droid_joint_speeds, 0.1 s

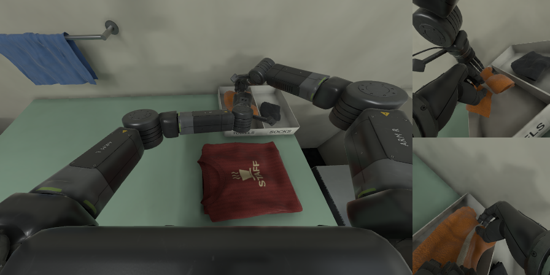R joints 87 29 -99 63 69 -41 34, 683 -174 91, 7 1 -100, 97 22 7, 5, tips 17 40 122, 21 61 126, 4 60 125, -13 55 122, -28 56 109. L joints 70 -4 -90 78 3 -69 84, 559 -177 108, 47 -12 -88, -85 22 -48, 6, tips 18 -41 122, 21 -63 126, 4 -62 126, -12 -56 122, -27 -57 109. Torso joints 297. Base. Head 0 54. Camera 84 -2 575, 55 0 -84, 0 -100 0

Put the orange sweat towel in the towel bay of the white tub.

[0.09, 0.04, 0.05, 0.07, 0.06, -0.11, -0.04, 1.00, 0.000, 0.000, 0.000, 0.000, 0.000, 0.000, 0.000, 0.000, 0.000, 0.000, 0.000, 0.000, 0.000, 0.000, 0.000, 0.07, 0.02, 0.08, 0.08, 0.09, -0.08, -0.09, 1.00, 0.000, 0.000, 0.000, 0.000, 0.000, 0.000, 0.000, 0.000, 0.000, 0.000, 0.000, 0.000, 0.000, 0.000, 0.000, 0.001, 0.000, 0.000, 0.00, 0.00, 0.00]
